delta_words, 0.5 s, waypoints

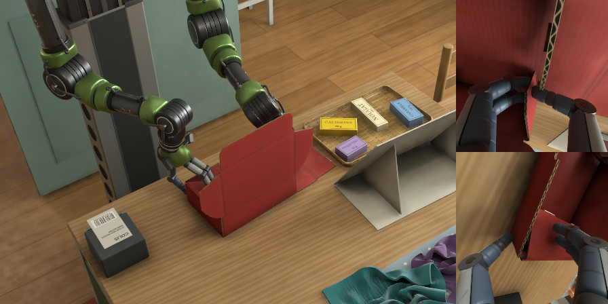R -170 1238 1197, 41 89 -21, 82 -46 -34, 67, tips 0 -41 145, 12 41 146, -12 45 146. L 56 1268 1252, -6 97 -25, 78 20 59, 0, tips 0 6 126, 12 -9 130, -12 -6 129. Base. Camera 1293, -5 68 73, 100 7 0

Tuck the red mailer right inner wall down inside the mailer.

R left 3 up 1 near 15 tipnear 3 ccw 13 tipleft 10 close 3t500502500i500498500m500496501 L left 3 down 8 away 2 tipaway 0t500483487i500518488m500514492 B500501500
